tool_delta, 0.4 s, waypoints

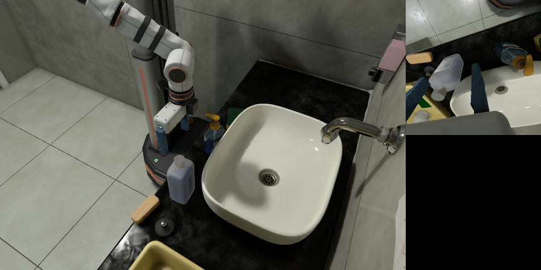R -58 608 581, 0 100 0, 49 0 87, 96. Camera 1534, 0 74 67, 100 0 0

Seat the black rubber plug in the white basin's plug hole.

R495482495500501504495
